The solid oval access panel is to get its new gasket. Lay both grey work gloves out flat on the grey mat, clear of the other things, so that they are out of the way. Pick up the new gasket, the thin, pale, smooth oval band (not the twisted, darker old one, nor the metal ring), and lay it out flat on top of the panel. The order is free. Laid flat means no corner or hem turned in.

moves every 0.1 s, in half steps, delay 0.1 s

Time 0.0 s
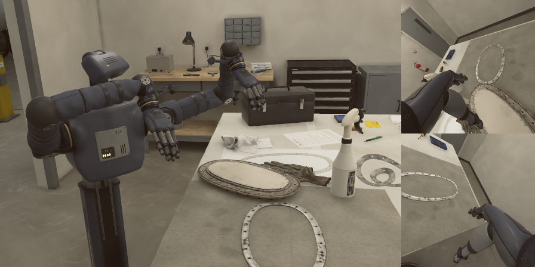C519 R467612537500600500558500418096t515488623i521606624m504606625r487607622l472604602e388571509 L536596604500600500442500581096t515512623i521394624m504394625r487393622l472396602e518602681

hold
R500496500 L500496500
R500488500e500488500 L500488500e500488500
R500476500e500476500 L500476500e500478500
R498466501e500466500 L498466501e500466500
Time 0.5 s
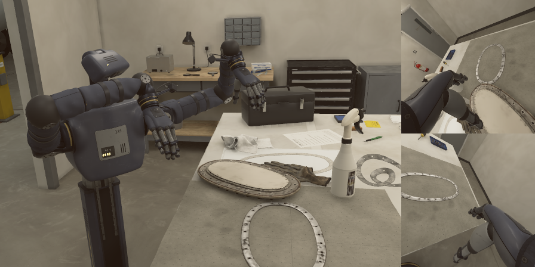C519 R467609537500600500558500418096t515488623i521606624m504606625r487607622l472604602e388568509 L536593604500600500442500581096t515512623i521394624m504394625r487393622l472396602e518600681

R498458501e500460500 L498458501e500458500
R498448501e499454503 L498448501e499448498
R500452500e499456503 L500452500e499452498
R500458500e500460500 L499458498e500458500
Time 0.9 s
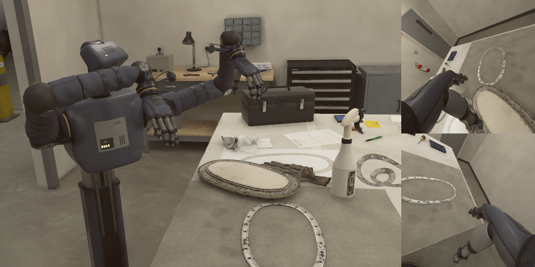C519 R467599537500600500558500418096t515488623i521606624m504606625r487607622l472604602e388559509 L536583604500600500442500581096t515512623i521394624m504394625r487393622l472396602e517590681

R500462500e499460498 L499460498e500460500
R499460498e500460500 L500460500e500460500
R499462498e500462500 L498462501e500462500
R500460500e500462500 L498460501e500460500
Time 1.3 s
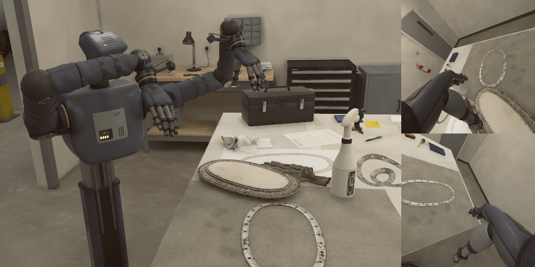C519 R467590537500600500558500418096t515488623i521606624m504606625r487607622l472604602e388550509 L536574604500600500442500581096t515512623i521394624m504394625r487393622l472396602e517581681

R498462501e500460500 L500460500e500462500
R498460501e500460500 L500460500e500460500
R500462500e500460500 L500462500e500462500
R500462500e500462500 L500460500e500462500
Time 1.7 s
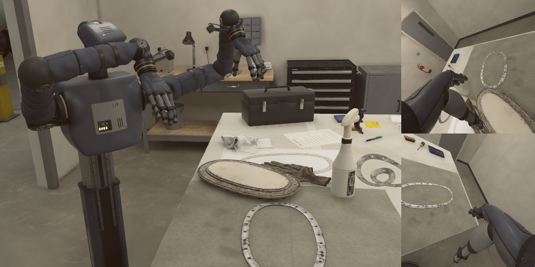C519 R467582537500600500558500418096t515488623i521606624m504606625r487607622l472604602e388541509 L536565604500600500442500581096t515512623i521394624m504394625r487393622l472396602e517572681

R500460500e500462500 L500462500e500462500
R500460500e500462500 L498462501e500462500
R500462500e500462500 L498462501e500462500
R498464501e500462500 L500462500e500462500
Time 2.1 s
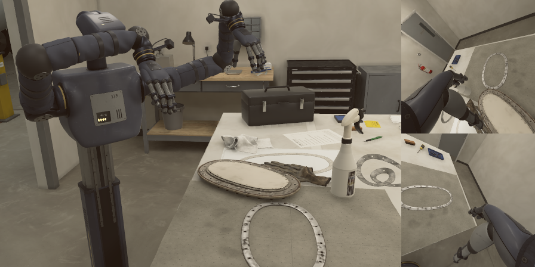C519 R467573537500600500558500418096t515488623i521606624m504606625r487607622l472604602e388533509 L536557604500600500442500581096t515512623i521394624m504394625r487393622l472396602e517564681

R498464501e499462498 L500462500e500462500
R499464498e499462498 L500464500e500464500
R499468498e501464497 L499470498e502470499
R500478500e501472497 L497480499e502478499
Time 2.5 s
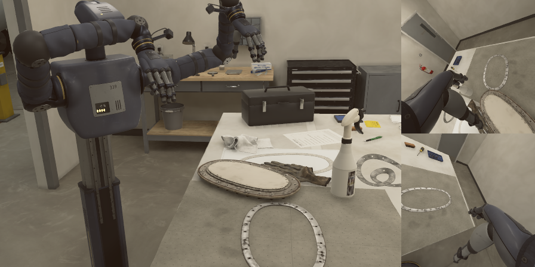C519 R467566537500600500558500418096t515488623i521606624m504606625r487607622l472604602e388525509 L536549604500600500442500581096t515512623i521394624m504394625r487393622l472396602e518556681

L498490501
hold
hold
hold
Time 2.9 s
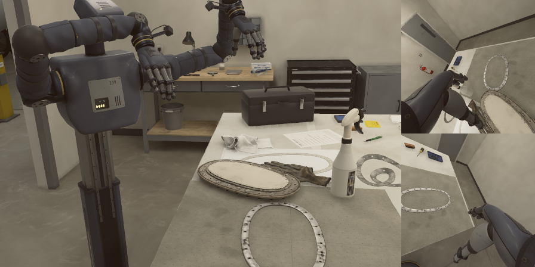C519 R467565537500600500558500418096t515488623i521606624m504606625r487607622l472604602e388523509 L536548604500600500442500581096t515512623i521394624m504394625r487393622l472396602e518555681

hold
R471508485 L514526503500488500500t500497501i500503501m500503500r500503500l500502501
R442520470 L529554509498476501500t500489501i500511501m500512500r500512500l500509504
R423528458 L536572510498470501500t500488501i500511501m500512500r500512500
R412530452 L540578511499466498500t500487500i500512500m500512500r500512500
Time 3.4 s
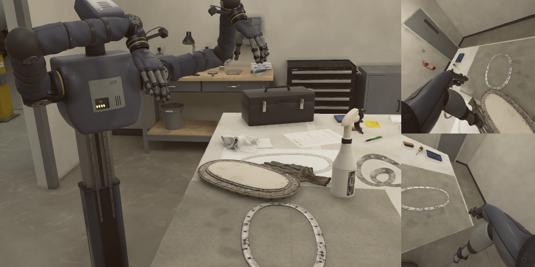C519 R459568533500600500558500418096t515488623i521606624m504606625r487607622l472604602e378526503 L540556606499600499433501574089t515505625i521402626m504401625r487401622l472401605e518565682

R407532449 L543582512499464498500t500495501i500501500m500501500r500505500l501504502
R407534449 L541584513497464499500t501481500i500510501m500506500r500504500l501504502
R407534451 L542584515497464499500t500494500i500502500m500501500r500502500
R410532452 L543584514500464500500t501482499i500510500m500506500
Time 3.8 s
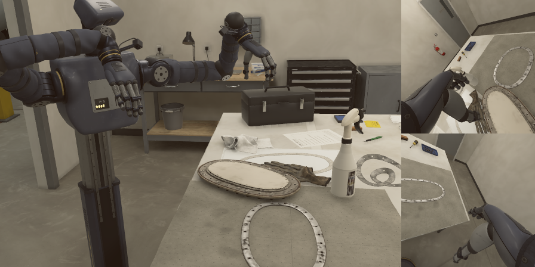C519 R439575522501600500558500418096t515488623i521606624m504606625r487607622l472604602e355535496 L549574608500600497415502553065t516490625i521411626m504409625r488409622l473407608e517581682

R409532450e382544499 L543582514500464500500t499508499i500498499m500501500l500502501e482546509
R407534451e378546511 L543582514499464498500e481540511
R405534452 L543582514499466498500l499500500e481534511
R407532451 L543582512497466499500e483530506
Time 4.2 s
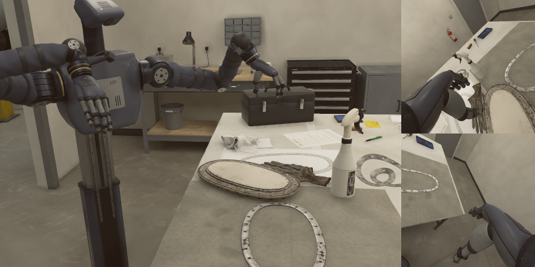C519 R420582511500600500558500418096t515488623i521606624m504606625r487607622l472604602e328546497 L559593611501600496404502528066t515493624i521412625m504411625r488410622l473409609e513591684

R409532450 L547580511497464499500l500499500
R412532452 L550580509497464499500
R423530458 L556578507499464498500
R436524466 L558576506499464498500
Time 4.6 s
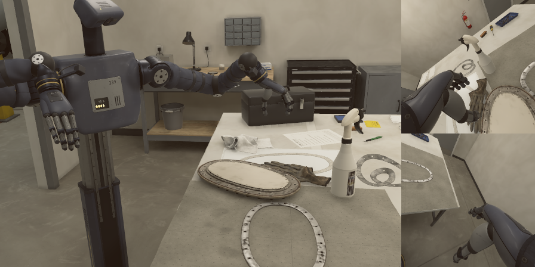C519 R400589500500600500558500418096t515488623i521606624m504606625r487607622l472604602e305558509 L569610613502600495400502502069t515495624i521411625m504411625r488410622l472409609e512594684

R465514481 L561574503497464499500
R489504493 L565572502497464499500
L566570501497464499500
L567570503497464499500
